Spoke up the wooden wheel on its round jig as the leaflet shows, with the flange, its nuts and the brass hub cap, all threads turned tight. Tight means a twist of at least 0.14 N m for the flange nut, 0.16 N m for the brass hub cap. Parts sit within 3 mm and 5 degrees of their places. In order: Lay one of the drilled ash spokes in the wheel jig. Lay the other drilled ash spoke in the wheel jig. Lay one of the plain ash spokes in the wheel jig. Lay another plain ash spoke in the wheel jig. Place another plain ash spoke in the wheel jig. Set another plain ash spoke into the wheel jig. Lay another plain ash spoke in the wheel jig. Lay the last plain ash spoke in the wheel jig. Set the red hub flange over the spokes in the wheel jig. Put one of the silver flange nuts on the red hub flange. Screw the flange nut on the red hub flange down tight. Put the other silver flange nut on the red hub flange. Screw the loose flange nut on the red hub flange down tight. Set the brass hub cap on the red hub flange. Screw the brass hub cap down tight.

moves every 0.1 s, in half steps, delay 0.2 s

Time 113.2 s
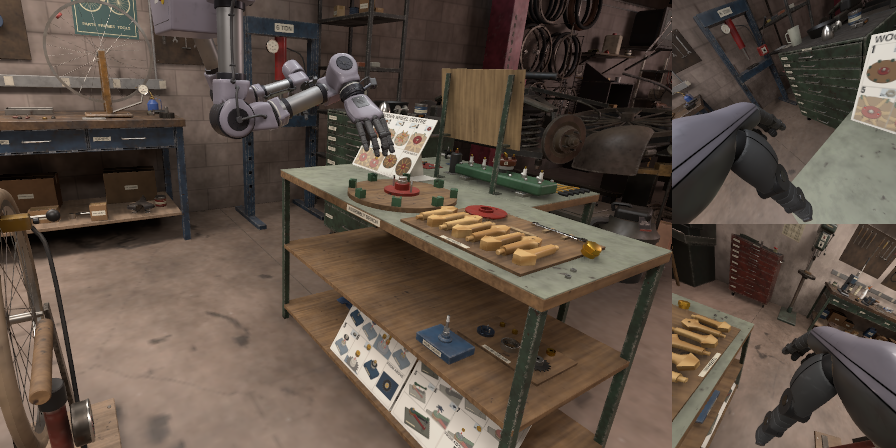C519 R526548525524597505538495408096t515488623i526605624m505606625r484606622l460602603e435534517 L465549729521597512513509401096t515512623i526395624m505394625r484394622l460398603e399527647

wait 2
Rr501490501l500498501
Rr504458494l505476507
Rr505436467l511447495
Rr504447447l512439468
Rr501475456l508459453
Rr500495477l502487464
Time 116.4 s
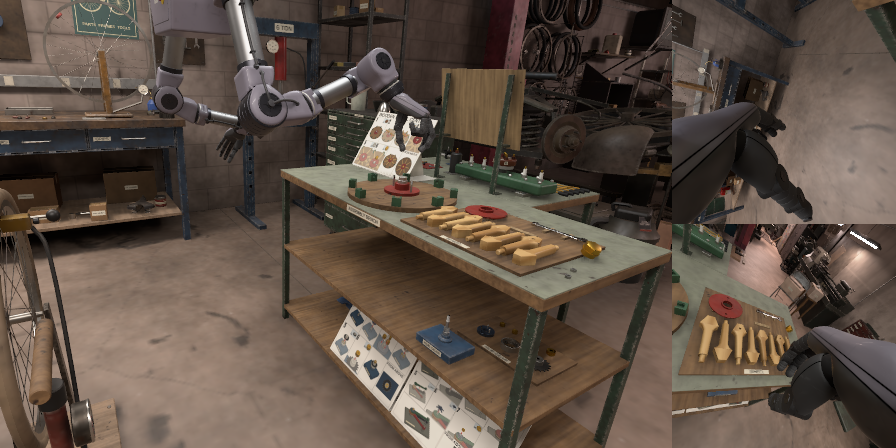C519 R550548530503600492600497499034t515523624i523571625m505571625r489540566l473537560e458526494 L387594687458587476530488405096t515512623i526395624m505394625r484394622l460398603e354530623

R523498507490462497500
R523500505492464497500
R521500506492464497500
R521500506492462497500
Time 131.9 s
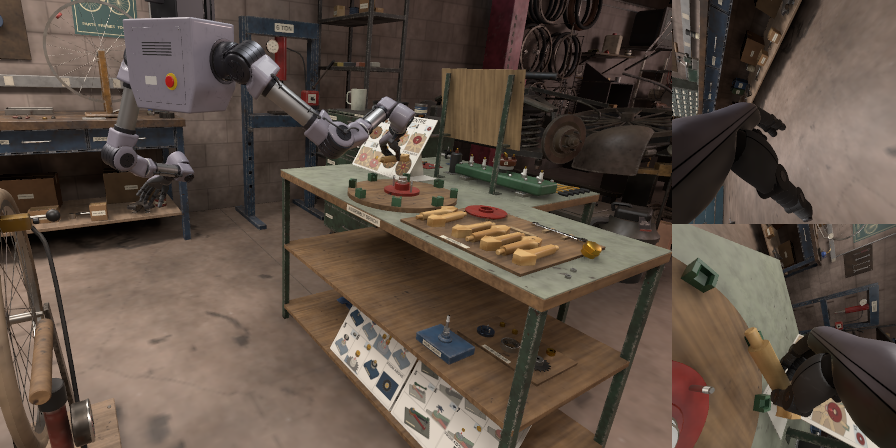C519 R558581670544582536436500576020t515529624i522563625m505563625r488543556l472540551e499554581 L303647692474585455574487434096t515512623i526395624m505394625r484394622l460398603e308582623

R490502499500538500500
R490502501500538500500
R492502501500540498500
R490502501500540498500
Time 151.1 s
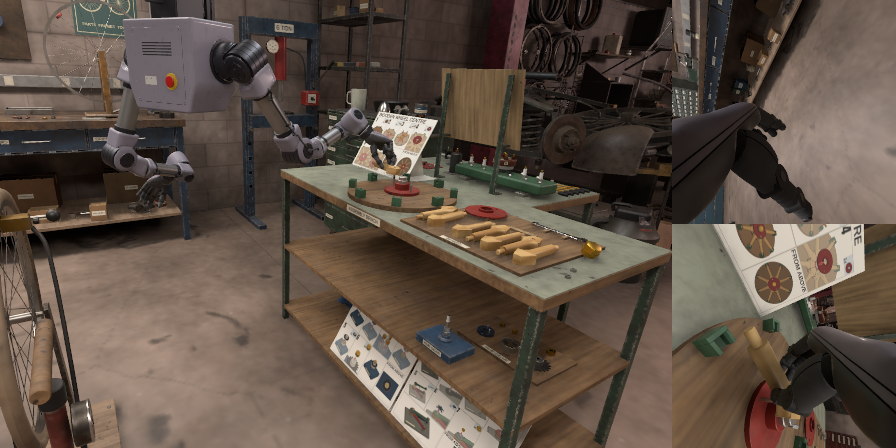C519 R550589667530583453585499553020t515529624i522564625m505564625r488543556l472540551e466569617 L303647692474585455574487434096t515512623i526395624m505394625r484394622l460398603e308582623

R502510500
R500516500
R500518500
R498518500
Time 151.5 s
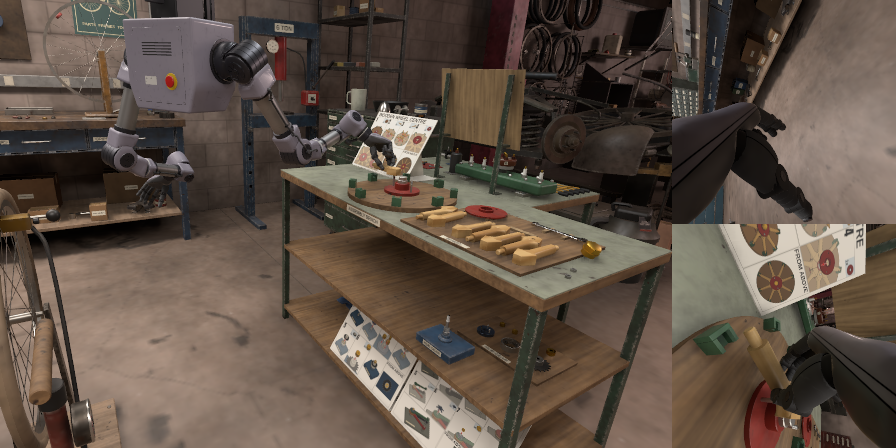C519 R550590667532582452584498553020t515529624i522564625m505564625r488543556l472540551e465570617 L303647692474585455574487434096t515512623i526395624m505394625r484394622l460398603e308582623

R500522500
R500528498
R500530498
R502528498
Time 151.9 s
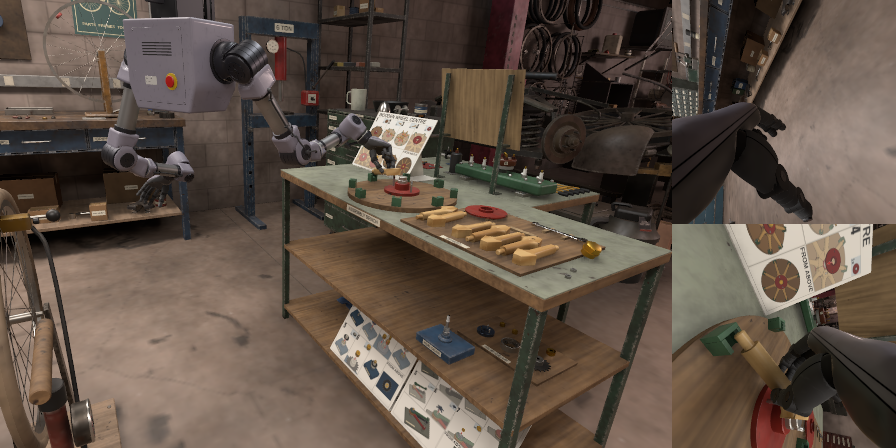C519 R550594668532582452584498553020t515529624i522564625m505564625r488543556l472540551e465570616 L303647692474585455574487434096t515512623i526395624m505394625r484394622l460398603e308582623

R502532498
R500538496
R500530496m500486494
Rt507534486i499488496m500484493
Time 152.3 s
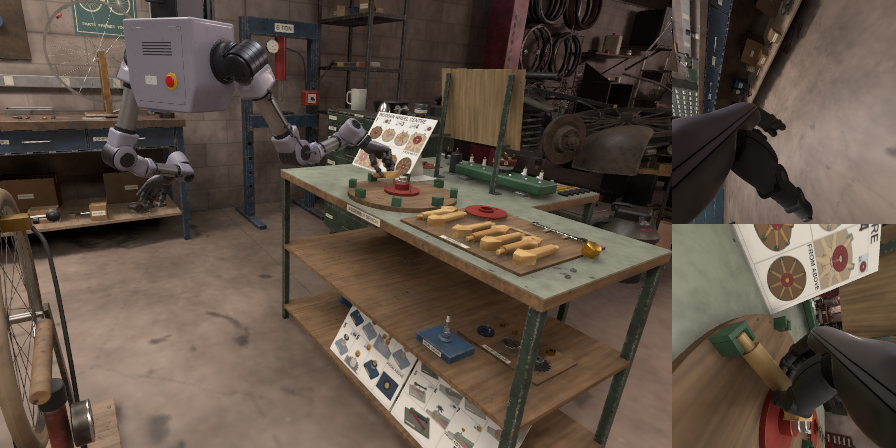C519 R550598668533581452585497553020t513528624i522562624m505562625r488543556l472540551e464571616 L304647692474585455574487434096t515512623i526395624m505394625r484394622l460398603e308582623

R502500500t503515493i499492497m500492497
Ri499491497
Rt503515493i499490497m500492497
Rt503516492i499489496m500491496
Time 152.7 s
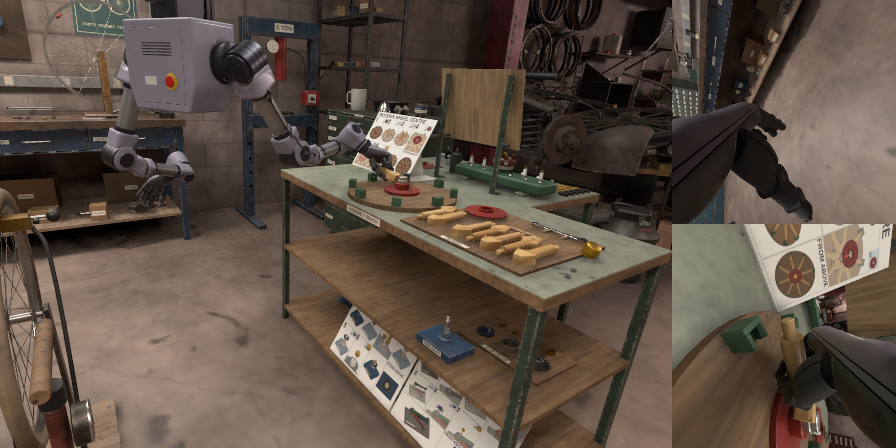C519 R550602667532582452584498553000t516547618i521555623m505552621r488543556l472540551e464571615 L303647692474585455574487434096t515512623i526395624m505394625r484394622l460398603e308582623

Rt503517492i499489496m500491496
Rt503518492i499488496m500490496
Rt503519491
R498502498500494496500i499487495m500490495
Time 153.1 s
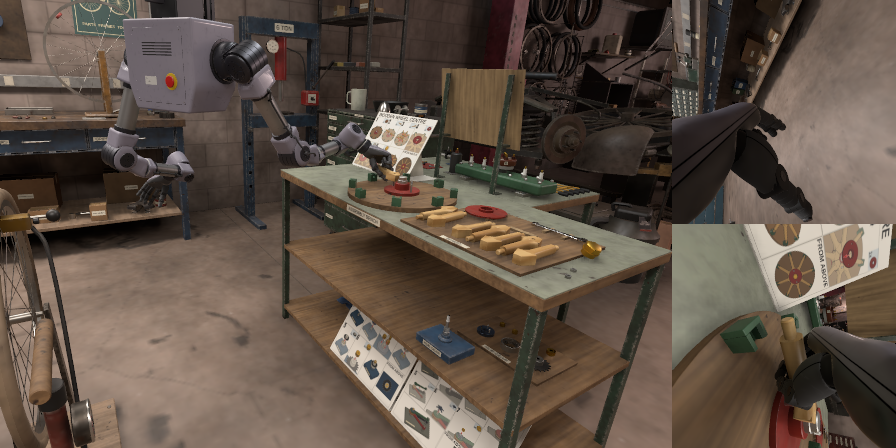C519 R550602667532582452584498554000t516547619i521554623m505551622r488543556l472540551e464571615 L303647692474585455574487434096t515512623i526395624m505394625r484394622l460398603e308582623

R496504498497490492500t503521489i499486494m500489494
R494506497497488490500
R496506496497490492500t504521489
R498506498499494494500
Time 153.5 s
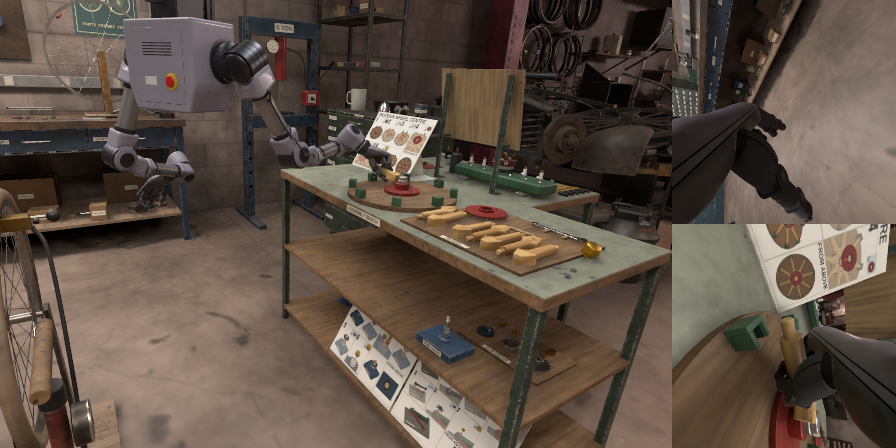C519 R550602667536580453582496556000t515546620i521554624m505550623r488543556l472540551e463573614 L303647692474585455574487434096t515512623i526395624m505394625r484394622l460398603e308582623

R500508500
R502510500
R502510500
R502508500
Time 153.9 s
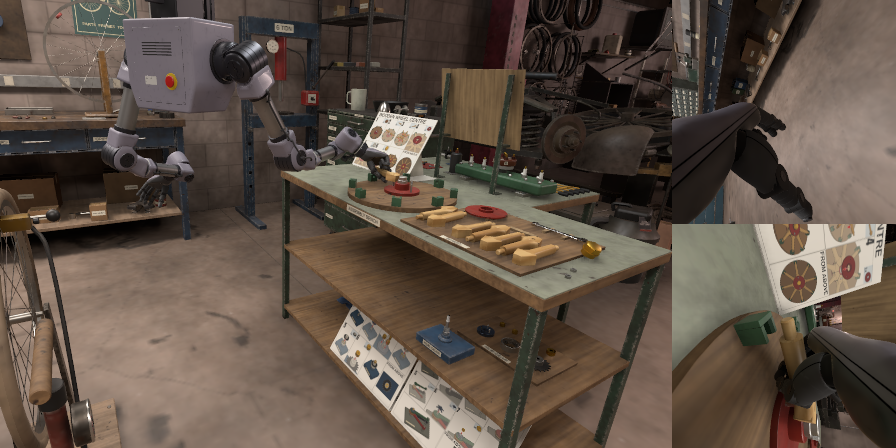C519 R550604667542578454579493560000t515546620i521553624m505549623r488543556l472540551e461574611 L303647692474585455574487434096t515512623i526395624m505394625r484394622l460398603e308582623

R500508500
Rm500490495
Rt504522489
hold
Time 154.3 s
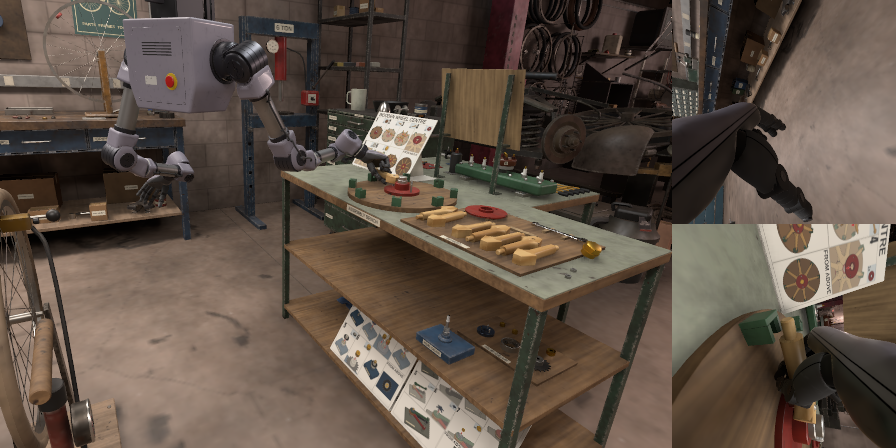C519 R550605667542578454580493560000t515546620i521553624m505549623r488543556l472540551e461574611 L303647692474585455574487434096t515512623i526395624m505394625r484394622l460398603e308582623

Rm500490494
Rt504523488
hold
Rt503518491i499490496m500492495
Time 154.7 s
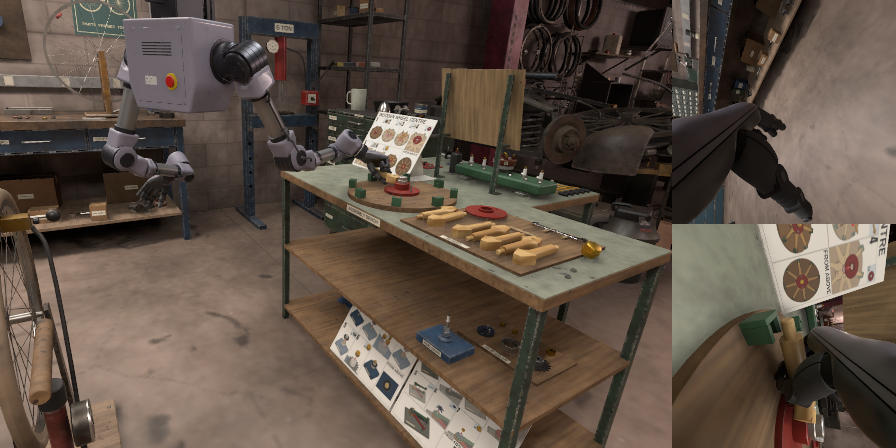C519 R550605667542578454579493560000t515546621i521553624m505549623r488543556l472540551e461574611 L304647692474585455574487434096t515512623i526395624m505394625r484394622l460398603e308582623

R500502500t501506498i500496499m500497499
R500500500500500500500t500499500i500501500m500501500
hold
R502500502i500501500
Rt500500499i500501500m500501500
R502498502t500498500i500503500m500503500
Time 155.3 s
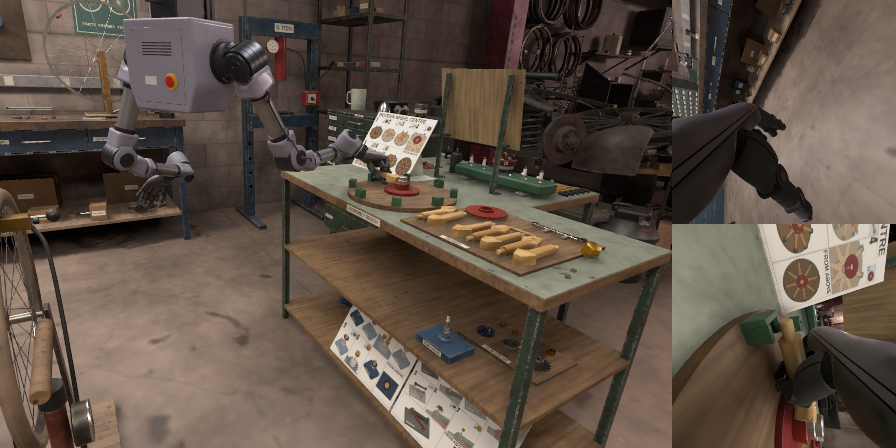C519 R550605667542578454579493560000t515544621i521554624m505551624r488543556l472540551e461574611 L303647692474585455574487434096t515512623i526395624m505394625r484394622l460398603e308582623

Rt500490501i501508500m500509500r500498502l500499502
Rt500485503i501512501m500513501r500498506l501498505
Rt500482503i501514501m500516501r500497507l501498506
Rt500483502i501514501m500520501r500499506l500499505
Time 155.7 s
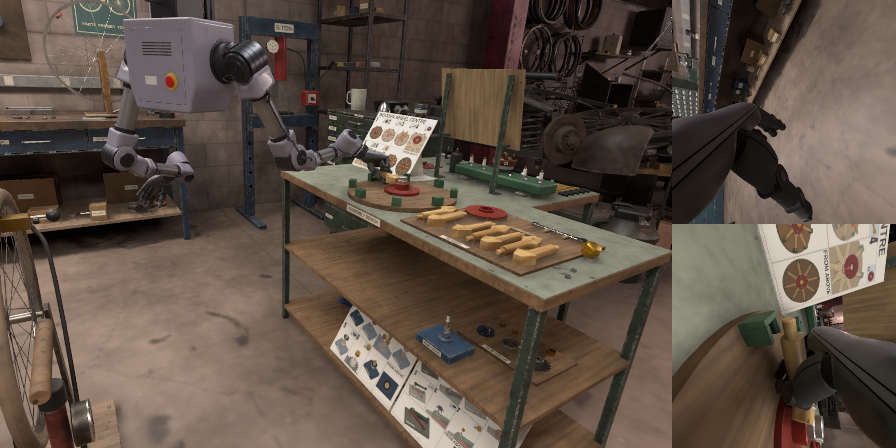C519 R550605667542578454579493560000t515542621i521557624m505554624r488542556l472540551e461574612 L303647692474585455574487434096t515512623i526395624m505394625r484394622l460398603e308582623

R502500500t500487501i501510501m500516500r500500505l500500504
R502498502t500493500i500505500m500507500l500500502
R502490502502504504500i500501500m500500501
R500482500503506508500m500497501
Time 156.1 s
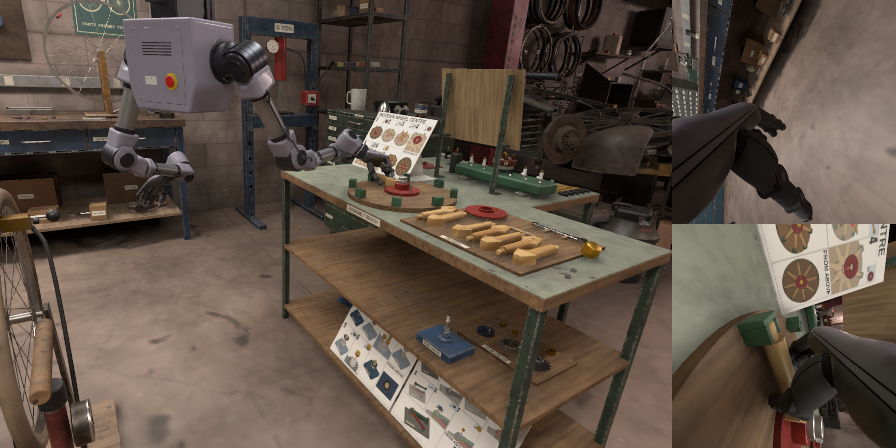C519 R550605667542578454579493560039t515521624i523574625m505576625r489540564l473538558e461574612 L303647692474585455574487434096t515512623i526395624m505394625r484394622l460398603e308582623

R502474500503510510500
R502474500503510512500l500500501
R500474502503508512500
R500480502503506510500
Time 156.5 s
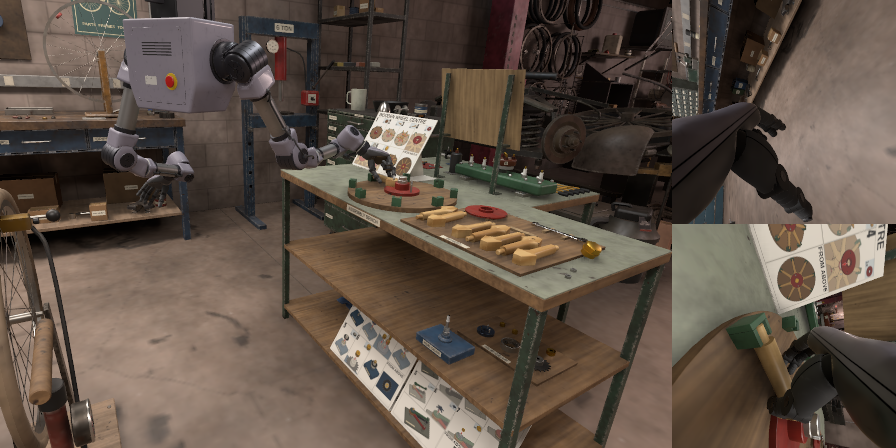C519 R550602667537581453582496557042t515519624i523575625m505576626r489540566l473538559e463573613 L303647692474585455574487434096t515512623i526395624m505394625r484394622l460398603e308582623

R500488500
R500496498500502502500
R500500498
R500500500500502500500
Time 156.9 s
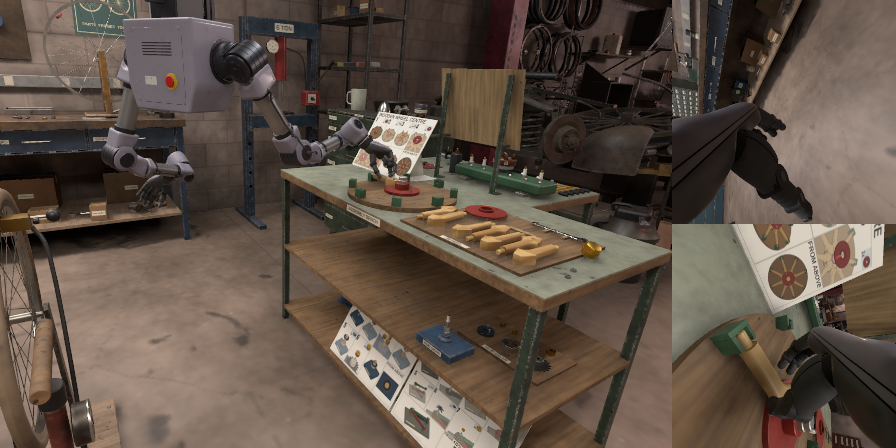C519 R550598667529584454585500553042t515519624i523575625m505575626r489540566l473538560e465571615 L303647692474585455574487434096t515512623i526395624m505394625r484394622l460398603e308582623

hold
hold
hold
R500482500t500502500i500497500m500496499
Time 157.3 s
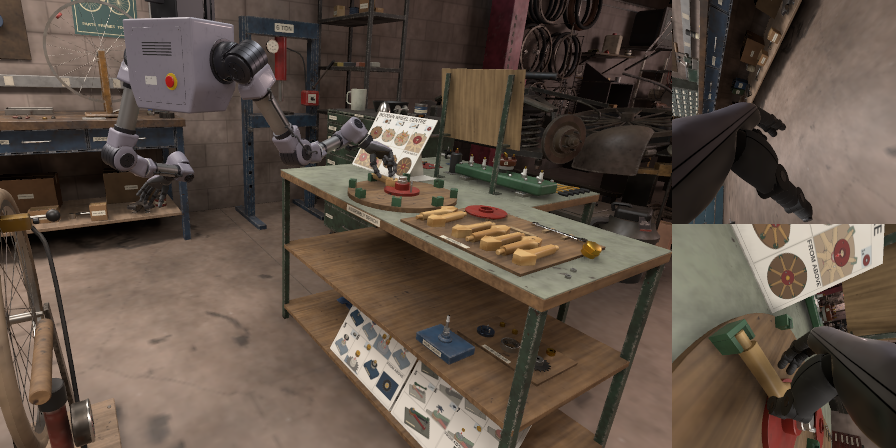C519 R550598667529584454585500552042t515519624i523575625m505575626r489540566l473538560e465570616 L303647692474585455574487434096t515512623i526395624m505394625r484394622l460398603e308582623

R500460500t500503500i500499500m500498499
R500436502t501514498i500494499m500493498r500500498l500500498
R500426500t500501500i500498500m500498500r500500501l500499500
R502432500t500503500i500498500r500500501
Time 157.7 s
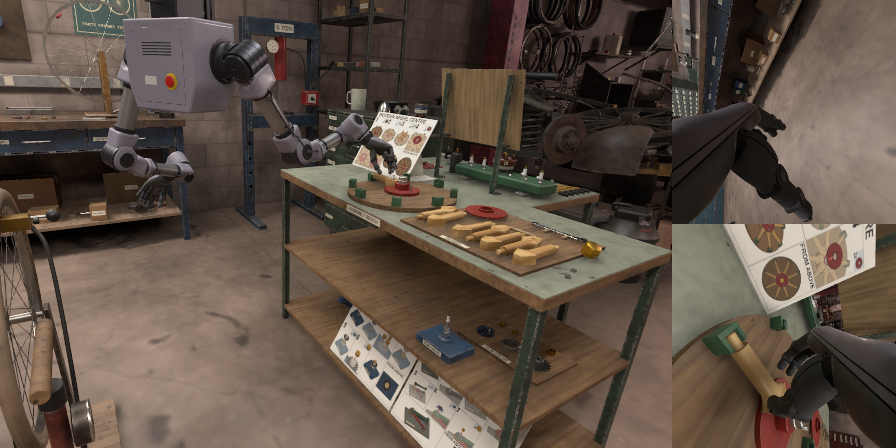C519 R550593667529584454585500552038t515521624i523573625m505573625r489540566l473538560e466570616 L303647692474585455574487434096t515512623i526395624m505394625r484394622l460398603e308582623

R502452500t500510498i499494499m500494499r500500499l500500498
R500476500t499498501i500500501m500501501r500500501l500501500
Rr500500501
Ri500504501m500504501r500500501l500500502
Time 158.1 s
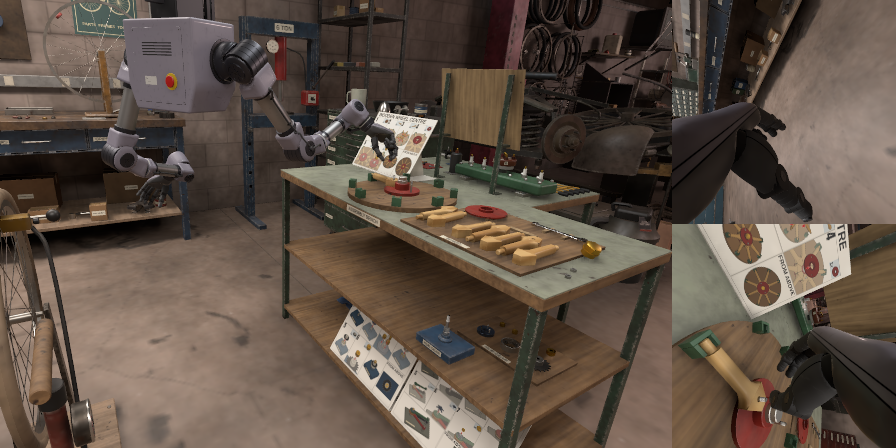C519 R550580667529584454585499552024t516530623i522568624m505568624r489540565l473537558e468567619 L303647692474585455574487434096t515512623i526395624m505394625r484394622l460398603e308582623

R500500500
B500499499
B497492491
B492480477
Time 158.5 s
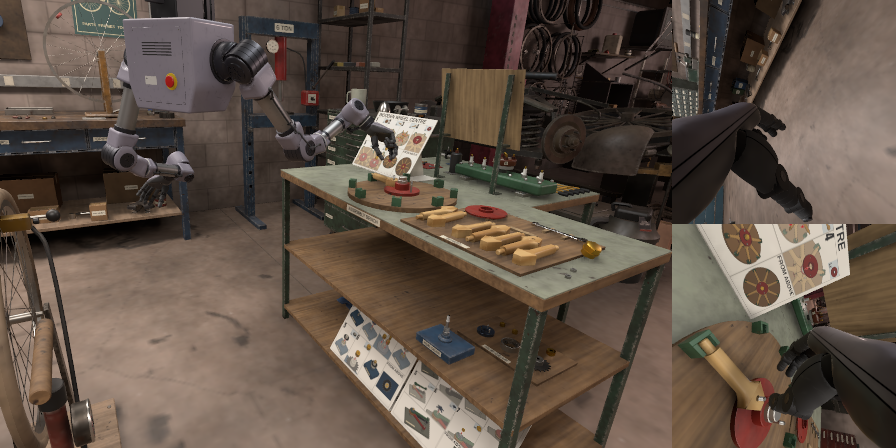C519 R550580667529584454585500552034t515523625i523571626m505571625r489540566l473538560e468567619 L303647692474585455574487434096t515512623i526395624m505394625r484394622l460398603e308582623

B486466460
B480454446
B477447437
B475443433
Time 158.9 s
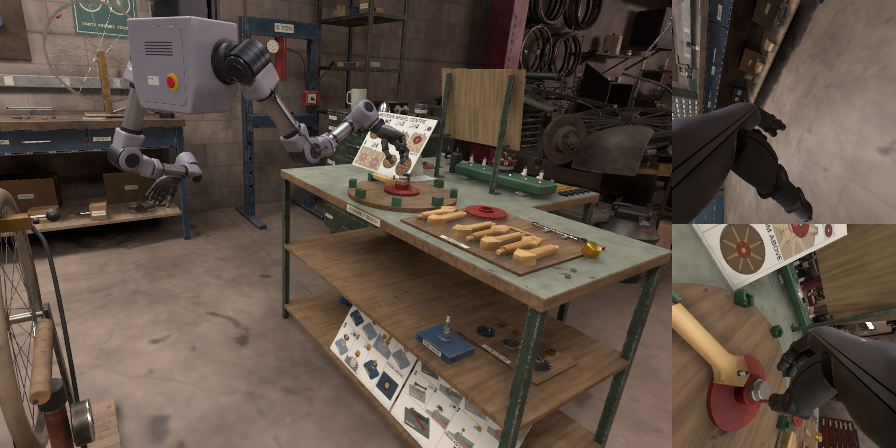C519 R561580646525584451589500545034t515523625i523571626m505571625r489540566l473538560e474567607 L317647690470585457568487428096t515512623i526395624m505394625r484394622l460398603e314582621

B476446436
B479452443
B483462453
B489475469
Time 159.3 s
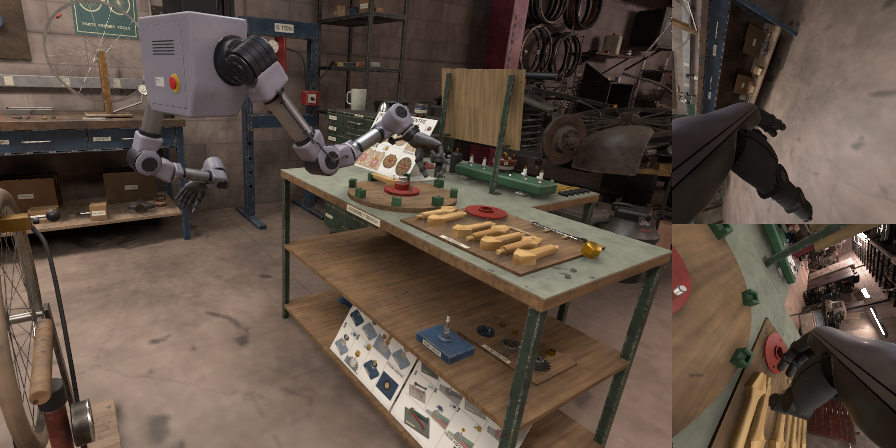C519 R582580590516584448596500528034t515523625i523571626m505571625r489540566l473538560e489567570 L351647679463585463554487417096t515512623i526395624m505394625r484394622l460398603e334582612

B495489487
hold
hold
hold
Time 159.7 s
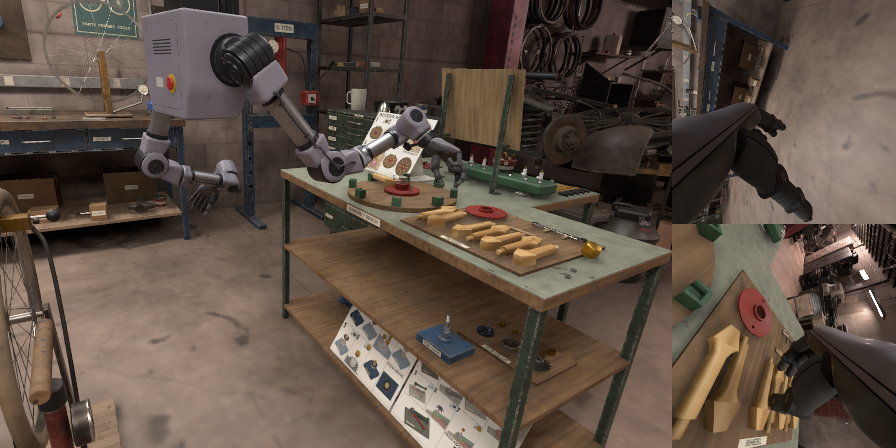C519 R587580566512584447598500521034t515523625i523571626m505571625r489540566l473538560e493567548 L363647672460585466547487413096t515512623i526395624m505394625r484394622l460398603e344582606

hold
hold
hold
hold
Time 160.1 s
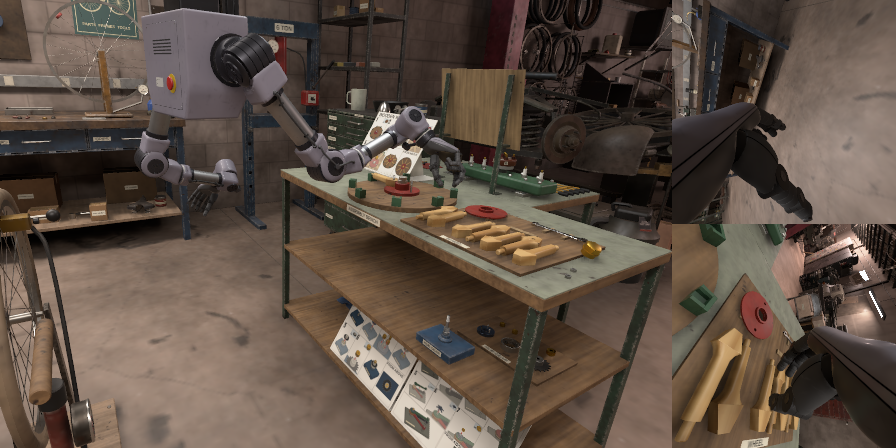C519 R587580567512584447598500521034t515523625i523571626m505571625r489540566l473538560e493567549 L362647673460585466548487413096t515512623i526395624m505394625r484394622l460398603e343582606

hold
R509500487504506502500
R519502472510512503500
R531502456518518502500
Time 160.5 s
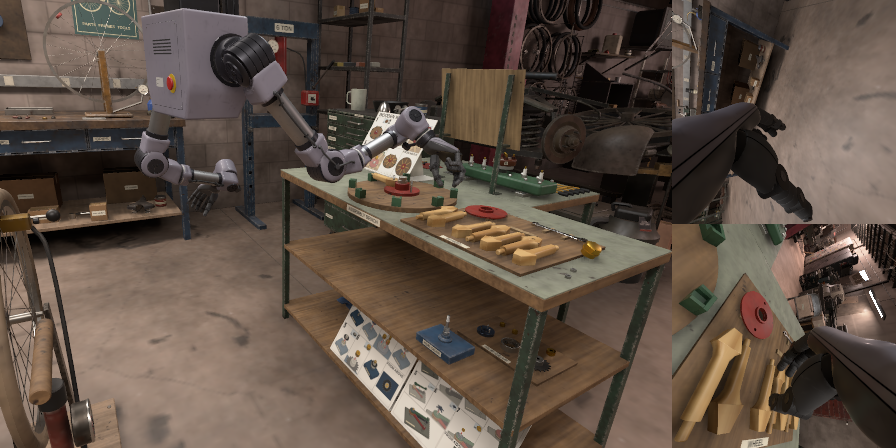C519 R587580567511584447598500521034t515523625i523571626m505571625r489540566l473538560e493567549 L362647673460585466548487413096t515512623i526395624m505394625r484394622l460398603e343582606

R538502445522524501500
R540500441526528501500
R538502441528530501500
R536502444528528499500
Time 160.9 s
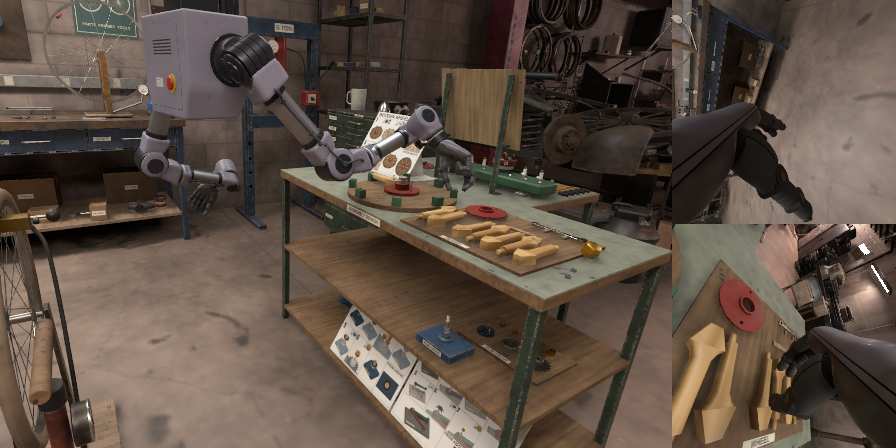C519 R593581558503590457600500506034t515523625i523571626m505571625r489540566l473538560e499565543 L362647673460585466548487413096t515512623i526395624m505394625r484394622l460398603e343582606

R534504446526528499500
R534502446528528497500
R532502448528528495500
R530504448527530493500
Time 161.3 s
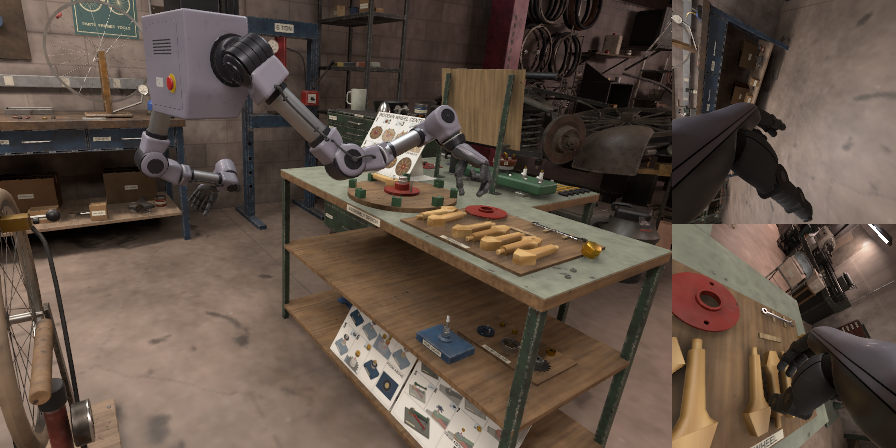C519 R600582547496597476599500485034t515523625i523571626m505571625r489540566l473538560e506561533 L362647673460585466548487413096t515512623i526395624m505394625r484394622l460398603e343582606

R529504450525528491500
R531504450525528489500
R531504450525528489500
R529506450525530489500
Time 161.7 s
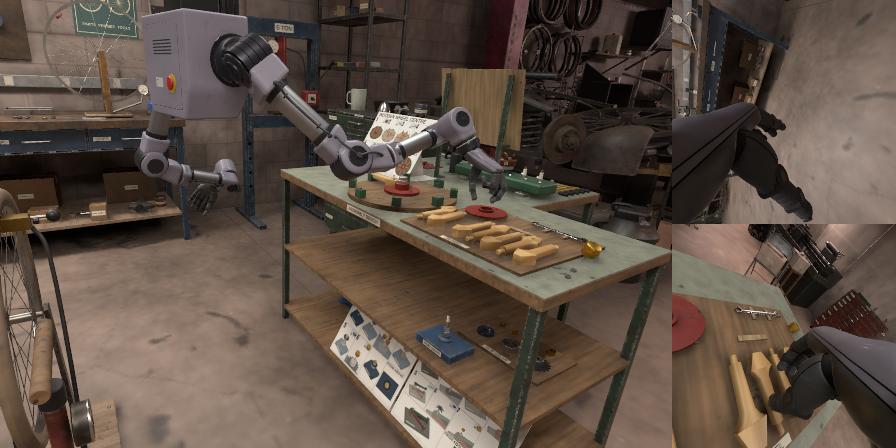C519 R606582538499600496594500465034t515523625i523571626m505571625r489540566l473538560e509558522 L362647673460585466548487413096t515512623i526395624m505394625r484394622l460398603e343582606

R528506448523530487500
R528508448522528485500
R527512451522528483500
R527516451522530483500
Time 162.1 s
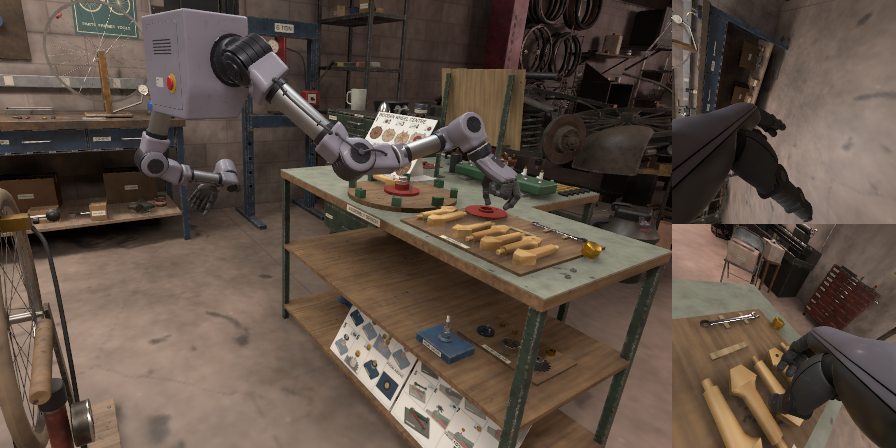C519 R613584528508599512584500446034t515523625i523571626m505571625r489540566l473538560e511555513 L362647673460585466548487413096t515512623i526395624m505394625r484394622l460398603e343582606

R529520450520530482500
R529526450520530480500
R527532453520528480500
R521542459518528480500
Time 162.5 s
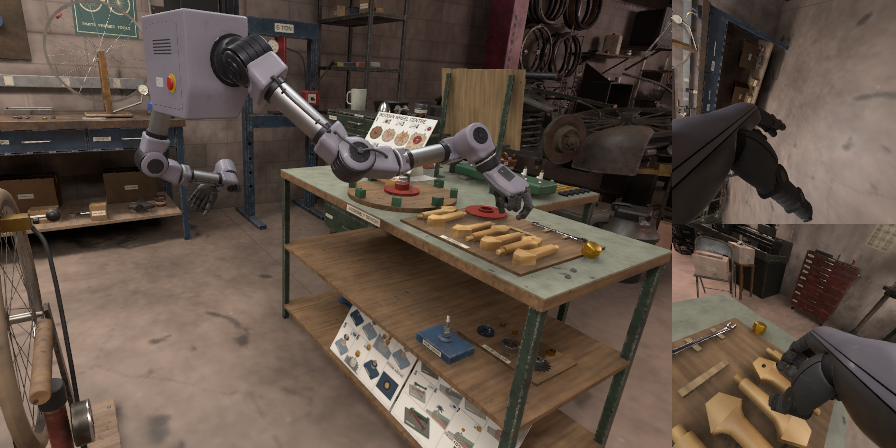C519 R619587518524594524571500430034t515523625i523571626m505571625r489540566l473538560e510554506 L362647673460585466548487413096t515512623i526395624m505394625r484394622l460398603e343582606

R516550468514526480500
R508546481510520485500
R503536492507514489500
R502520498503508494500
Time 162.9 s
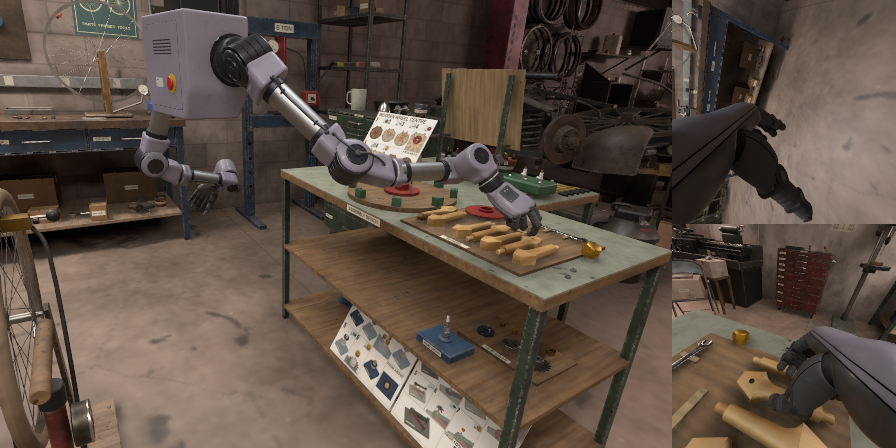C519 R624596510541587529557500418034t515523625i523571626m505571625r489540566l473538560e508556505 L362647673460585466548487413096t515512623i526395624m505394625r484394622l460398603e343582606

hold
R500502500500502498500
hold
hold
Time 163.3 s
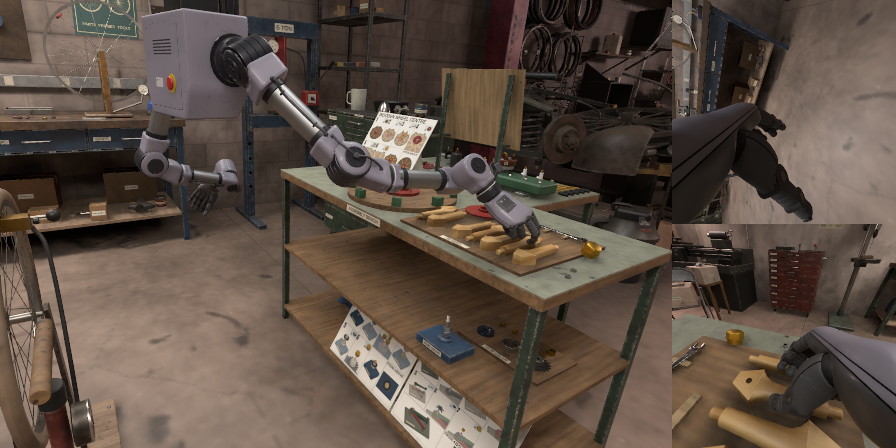C519 R625599510546584529553500415034t515523625i523571626m505571625r489540566l473538560e507557506 L362647673460585466548487413096t515512623i526395624m505394625r484394622l460398603e343582606

hold
hold
R498514500500498500500
R496528500
R494538501
